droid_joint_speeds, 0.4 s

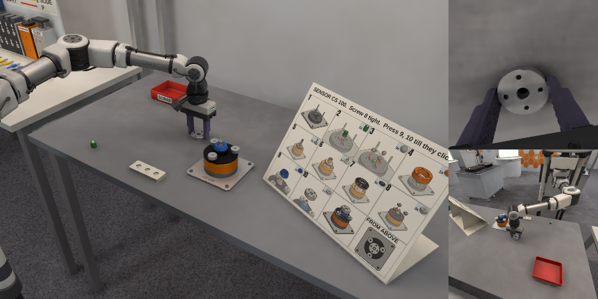R joints -16 94 99 81 -96 -82 -65, 782 -240 15, 0 0 -100, -1 100 0, 51. Torso joints 662. Base. Camera -76 -910 693, 69 46 -57, 55 -83 0

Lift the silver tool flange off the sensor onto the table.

[0.00, 0.00, 0.00, 0.00, 0.00, 0.00, 0.00, 0.40, 0.000, 0.000, 0.000, 0.000]
